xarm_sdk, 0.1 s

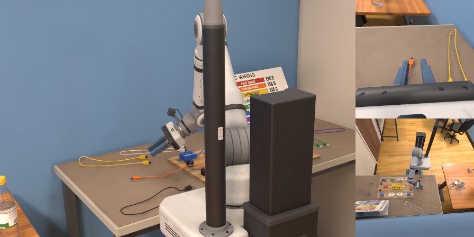R 523 58 930, 26 80 -54, 96 -15 24, 24. Base. Camera -1044 737 1576, 85 -43 -29, -46 -89 -3
arm.set_servo_cartesian([523.4, 58.2, 929.5, 156.3, -53.8, 100.5])
arm.set_gripper_position(184)
base.move(0.0, 0.0, 0.0)

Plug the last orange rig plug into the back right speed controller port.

arm.set_servo_cartesian([527.7, 77.9, 893.3, 174.0, -57.0, 77.9])
